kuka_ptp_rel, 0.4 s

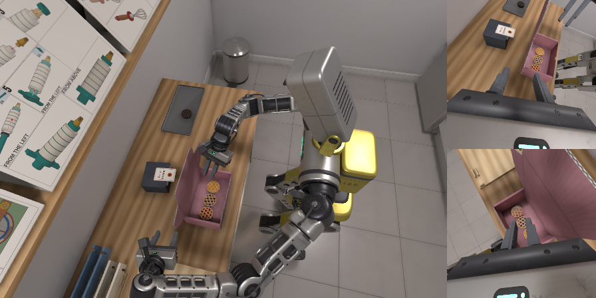R joints 69 1 -53 98 -119 93 8, 425 131 1024, 22 53 -82, 94 -33 4, 18. L joints 67 54 -31 56 -73 108 -74, 506 378 1033, 11 -76 -64, -99 -15 0, 50. Torso joints 365. Base. Camera 249 498 1917, 14 -47 -87, -97 -22 -4

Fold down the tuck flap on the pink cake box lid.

R: PTP_REL {A1 4.21, A2 -4.63, A3 3.05, A4 0.75, A5 -8.98, A6 -0.78, A7 14.37}
R: GRIP(0.2)
L: PTP_REL {A1 -0.05, A2 0.00, A3 0.00, A4 0.03, A5 0.00, A6 -0.04, A7 -0.01}
